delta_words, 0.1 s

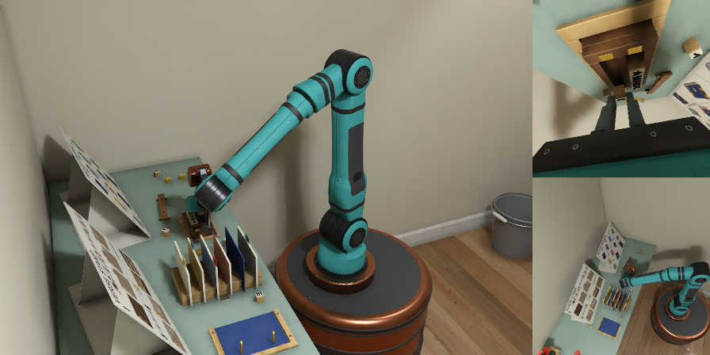R -211 895 1358, -28 66 70, -93 0 -37, 19. Camera 960, 0 50 86, 100 1 0

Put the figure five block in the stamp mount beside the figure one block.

R left 1 down 5 ccw 1 tipleft 1 close 19
